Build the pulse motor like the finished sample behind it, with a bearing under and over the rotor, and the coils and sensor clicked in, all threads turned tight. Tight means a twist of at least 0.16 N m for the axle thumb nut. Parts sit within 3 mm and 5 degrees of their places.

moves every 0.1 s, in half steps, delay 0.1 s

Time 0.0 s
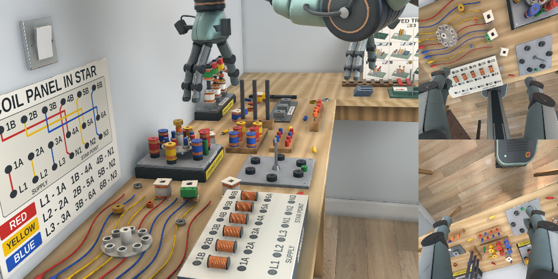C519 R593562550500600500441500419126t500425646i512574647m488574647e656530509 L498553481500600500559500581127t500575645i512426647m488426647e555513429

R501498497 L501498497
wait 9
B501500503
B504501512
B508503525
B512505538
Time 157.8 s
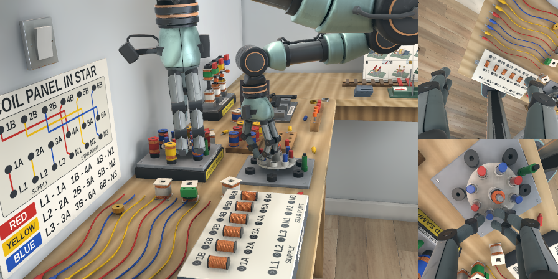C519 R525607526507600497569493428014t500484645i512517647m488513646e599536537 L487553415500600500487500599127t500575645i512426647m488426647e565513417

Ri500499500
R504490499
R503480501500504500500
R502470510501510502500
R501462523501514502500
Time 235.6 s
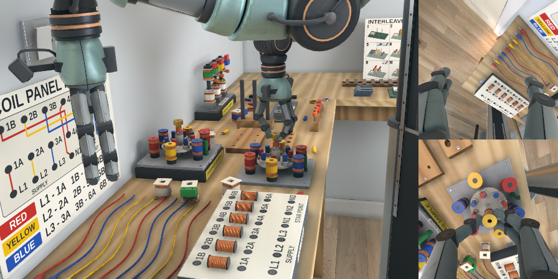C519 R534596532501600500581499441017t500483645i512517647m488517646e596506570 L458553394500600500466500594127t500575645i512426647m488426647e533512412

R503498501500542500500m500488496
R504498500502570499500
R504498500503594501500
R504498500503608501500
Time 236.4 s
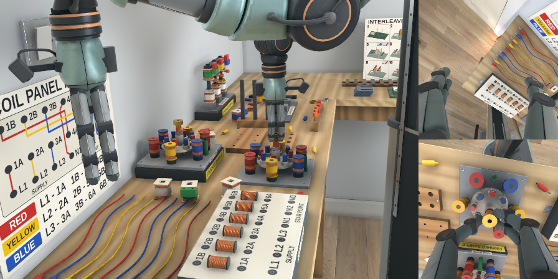C519 R535596532502600500482500402016t500483645i512516646m488517646e596506570 L458553394500600500466500594127t500575645i512426647m488426647e533512412

R504498499502610499500
R504498499500610500500
R504498499502612499500
R504498499502610499500
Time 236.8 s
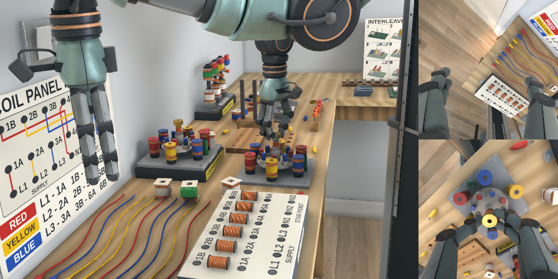C519 R535596532502600500417501444016t500483645i512516646m488516646e597506569 L458553394500600500466500594127t500575645i512426647m488426647e533512412

R504498499503608501500
R504498499503610501500
R501498497502612499500
R501498497500610500500
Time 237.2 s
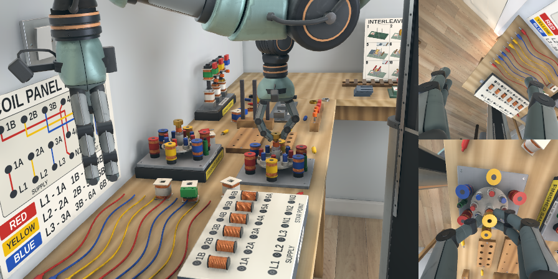C519 R535596531501600500402501521016t500483645i512516646m488516646e598506568 L458553394500600500466500594127t500575645i512426647m488426647e533512412

R501498497500610500500
R502498499502610499500
R500498500502612499500
R500498500503610501500
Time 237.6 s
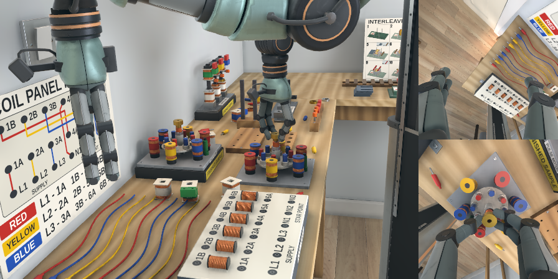C519 R535596531502600500447501585016t500483645i512516646m488516646e597507568 L458553394500600500466500594127t500575645i512426647m488426647e533512412

R500498500503608501500
R500498500502610499500
R500498500502606499500
R501498502502588499500
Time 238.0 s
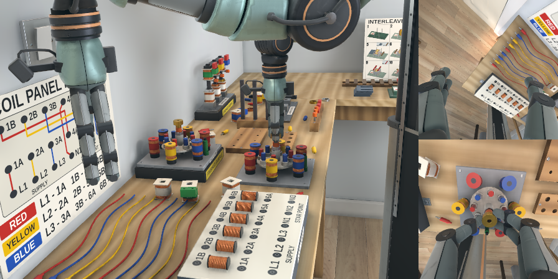C519 R535597531502600500525500597016t500483645i512516646m488516646e597507568 L458553394500600500466500594127t500575645i512426647m488426647e533512412

R501498502501566502500
R503498501501536502500
hold
hold
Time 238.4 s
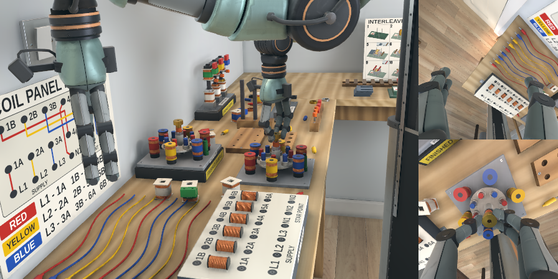C519 R534597531501600500566499575016t500483645i512516646m488516646e597507568 L458553394500600500466500594127t500575645i512426647m488426647e533512412

Rt500511496i500491497m500492497
R502498499500496500500t500504499i500497499m500497499
R502498499500492500500t500499500i500501500m500501500
R502498499500484500500t500498500i500502500m500502500
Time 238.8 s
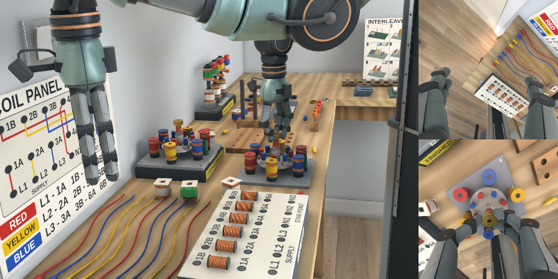C519 R535597531501600500567499574017t500482645i512516646m488516646e597507568 L458553394500600500466500594127t500575645i512426647m488426647e533512412

R502500499500462500500t500497500i500503500m500503500
R502500499498440501500i500503500m500503500
R504498499498418501500
R504498500500402500500t500499500m500502500
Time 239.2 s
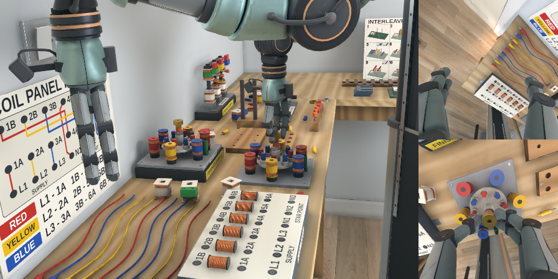C519 R535597531501600500545500589023t500479646i512519646m488519647e597507568 L458553394500600500466500594127t500575645i512426647m488426647e533512412

R504498500500392500500t500499500i500501500
R504498499498392501500
R504498500497390499500t500499500
R504498500497388499500
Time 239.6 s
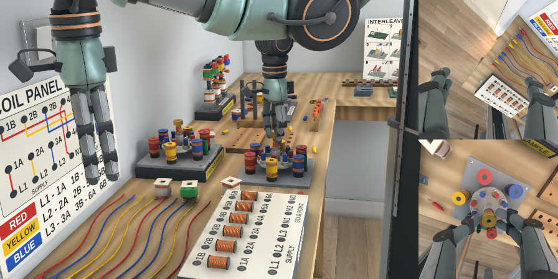C519 R535597531501600500472500596026t500478646i512521647m488521647e598507567 L458553394500600500466500594127t500575645i512426647m488426647e533512412

R503500501498392501500
R503500501498390501500
R504498500498392501500
R504498500498390501500
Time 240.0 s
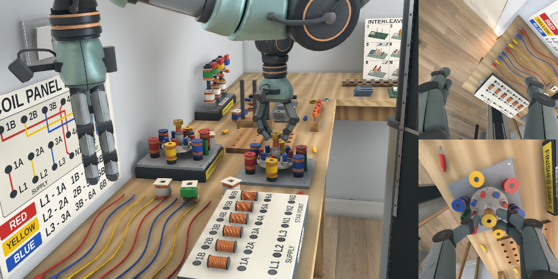C519 R535597531502600500412501547027t500478646i512521647m488521647e597506568 L458553394500600500466500594127t500575645i512426647m488426647e533512412

R503498501498392501500
R501498504500390500500
R501498502500392500500
R501498502498392501500
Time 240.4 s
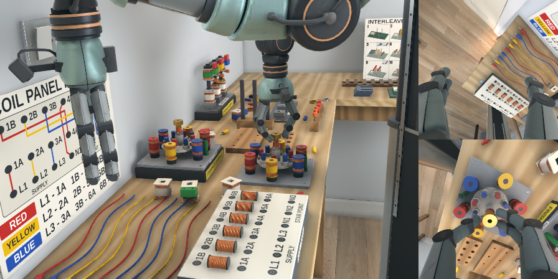C519 R536596532502600500405501467027t500478646i512521647m488521647e597506569 L458553394500600500466500594127t500575645i512426647m488426647e533512412

R500500500498390501500
R500500500498392501500
R500498500498388501500
R501498502500388500500
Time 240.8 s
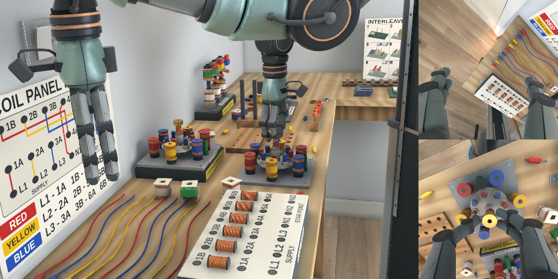C519 R535597532501600500456500410027t500478646i512521647m488521647e597506569 L458553394500600500466500594127t500575645i512426647m488426647e533512412

R500498500500392500500
R499498498498390501500
R499498498498388501500
R502500499500392500500
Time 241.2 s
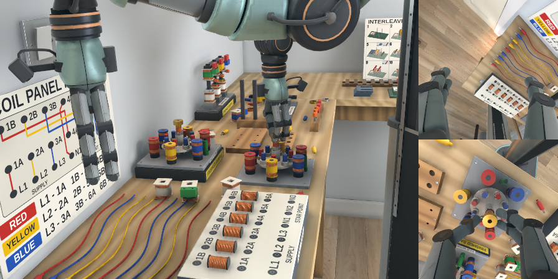C519 R535596532501600500536499407027t500478646i512521647m488521647e596506570 L458553394500600500466500594127t500575645i512426647m488426647e533512412

R501500497500392500500
R501498497498390501500
R501498497497390499500
R501498497498396501500
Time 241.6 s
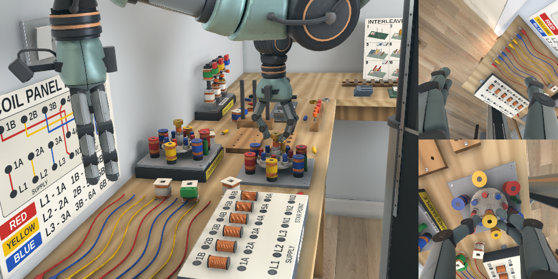C519 R534597532501600500592499461027t500478646i512521647m488521647e597507569 L458553394500600500466500594127t500575645i512426647m488426647e533512412

R501498497498412501500
R502498499500434500500
R502498499500466500500
hold
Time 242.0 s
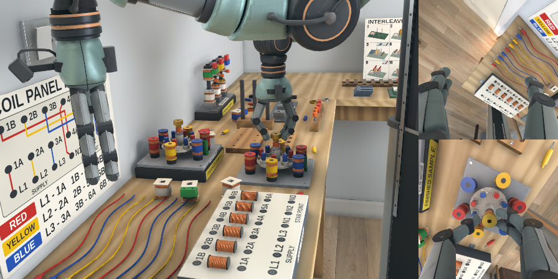C519 R534596531502600500597498523027t500478646i512521647m488521647e596507569 L458553394500600500466500594127t500575645i512426647m488426647e533512412

hold
hold
R502500499500504500500t500506500i500495500m500495500
R502500499500508500500
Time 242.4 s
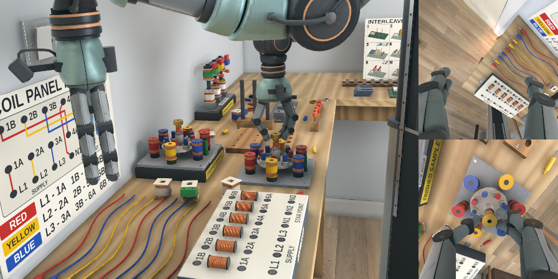C519 R534596531502600500596498528027t500478646i512521647m488521647e596507569 L458553394500600500466500594127t500575645i512426647m488426647e533512412

R502498499500524500500t500506500i500495500m500495500
R503498501501542502500t500501500i500499500m500499500
R503498501503572501500t500507497i500495498m500495498
R503498501502598499500t500513494i500491496m500490496
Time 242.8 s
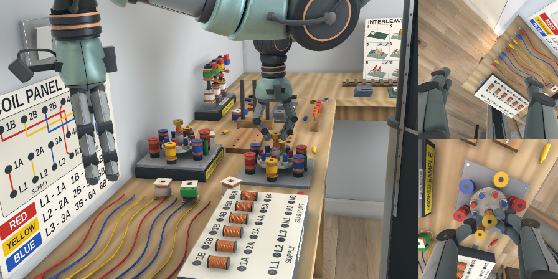C519 R534597532501600500600499505020t500482646i512518647m488518647e596507569 L458553394500600500466500594127t500575645i512426647m488426647e533512412

R503498501502608499500t500514494i500490497m500489496
R503498501502612499500t500511496i500493498m500491497
R503498501503612501500
R504498500503614501500
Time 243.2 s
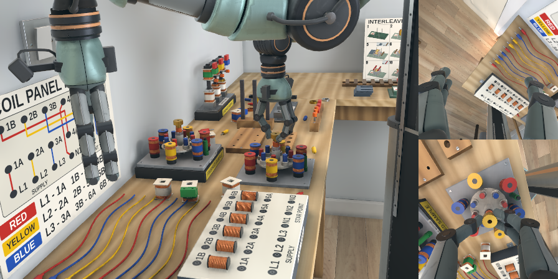C519 R534597532502600500573499432017t500483645i512517646m488517646e596507569 L458553394500600500466500594127t500575645i512426647m488426647e533512412

R504498500501612502500t500510496
R504498500500610500500
R504498500502614499500
R504498500502612499500
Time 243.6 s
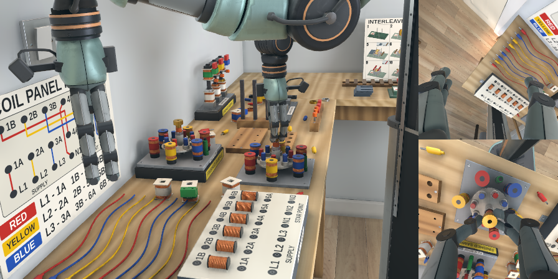C519 R535597532502600500500500400017t500483645i512517646m488518646e596506570 L458553394500600500466500594127t500575645i512426647m488426647e533512412

R504498499503612501500t500511496i500492497
R504498499503612501500t500512495m500490497
R504498499502612499500i500491497
R502498499502614499500t500513495m500489496
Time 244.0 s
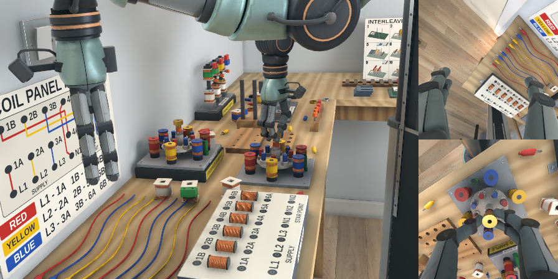C519 R535597532501600500427501432017t500483645i512516646m488517646e597506569 L458553394500600500466500594127t500575645i512426647m488426647e533512412

R502498499502612499500
R504498499503612501500t500514494i500490496
R502498499503612501500t500515494i500489496m500488496
R502498499500612500500
